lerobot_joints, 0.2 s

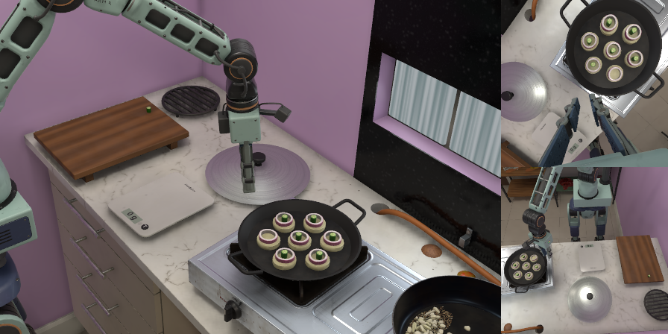R joints 24 32 -6 92 4 52 1, 515 -259 212, 6 -4 -100, -53 -85 0, 25. Torso joints 444. Base. Camera -231 -1235 1101, 50 65 -57, 80 -60 2
{"j1.pos": 23.8, "j2.pos": 32.0, "j3.pos": -5.9, "j4.pos": 91.8, "j5.pos": 3.9, "j6.pos": 52.2, "j7.pos": 1.2, "grip.pos": 18, "t1.pos": 444.1, "forward.pos": 0.0, "left.pos": 0.0, "turn_left.pos": 0.0}

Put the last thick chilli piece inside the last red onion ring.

{"j1.pos": 19.4, "j2.pos": 30.2, "j3.pos": -4.3, "j4.pos": 94.9, "j5.pos": 2.8, "j6.pos": 51.3, "j7.pos": 2.4, "grip.pos": 18, "t1.pos": 444.1, "forward.pos": -0.1, "left.pos": 0.1, "turn_left.pos": 0.0}
